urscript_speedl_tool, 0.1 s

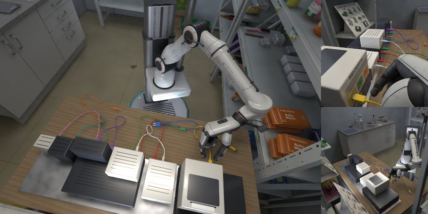R 263 698 224, -11 80 -60, -98 1 18, 15, tips 22 41 177, 22 92 178, 9 62 106, -14 57 94, -31 55 85. Base. Camera 810, 5 82 57, 100 -5 0

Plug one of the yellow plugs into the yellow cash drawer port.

speedl(in_tool([0.051, -0.012, 0.030, -0.06, 0.00, 0.06]), a=5)
rq_move(227)
set_thumb([0.000, 0.000, 0.000])
set_index([0.000, 0.000, 0.000])
set_middle([0.000, 0.000, 0.000])
set_ring([0.000, 0.000, 0.000])
set_little([0.000, 0.000, 0.000])
set_base([0.000, 0.000, 0.00])
